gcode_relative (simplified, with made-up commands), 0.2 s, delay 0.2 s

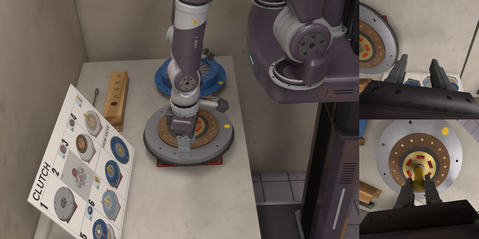R 331 18 165, -1 0 -100, -71 71 0, 25. L 328 240 202, 1 -1 -100, 21 98 0, 50. Base. Camera 298 1097 1023, 4 -76 -65, -100 0 -6

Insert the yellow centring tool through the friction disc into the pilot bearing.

T1 G91 G1 X-0.1 Y-0.1 Z-4.3 A0.0 B0.0 C0.0 S15.6
